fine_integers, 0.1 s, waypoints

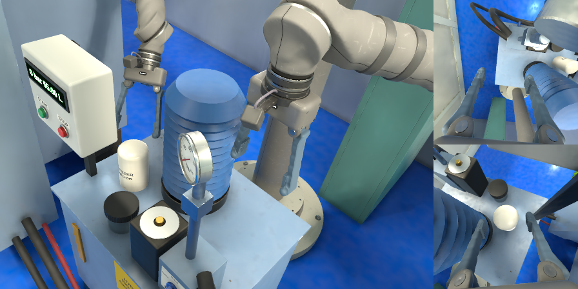R 579 -80 171, 46 38 -80, 63 -78 0, 95. L 566 316 358, 0 0 -100, 8 -100 0, 95. Camera 954 569 791, -54 -52 -66, -76 64 12
57941,-7970,17087,-26339,-9353,-8718,9493,56552,31603,35815,-31389,-1286,1,9500

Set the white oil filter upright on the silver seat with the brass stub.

57848,-7867,16361,-26277,-9469,-8719,9493,56557,31605,35822,-31391,-1286,1,9500
